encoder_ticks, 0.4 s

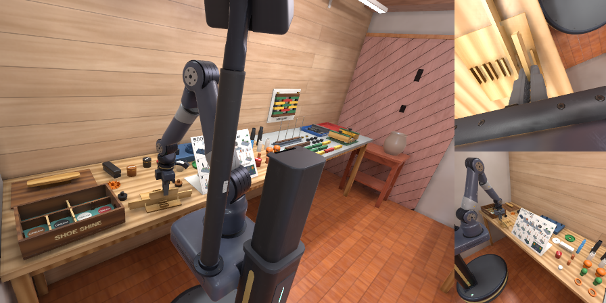R joints -16 32 115 1 33 -66, 376 90 84, 0 1 -100, -99 15 0, 5. Torso joints 505. Base. Camera -440 472 688, 69 -61 -39, -61 -78 12
1869,2418,3352,2054,2419,1294,5,505,0,0,2048

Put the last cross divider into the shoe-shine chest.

1800,2358,3300,2048,2529,1551,0,505,0,0,2048
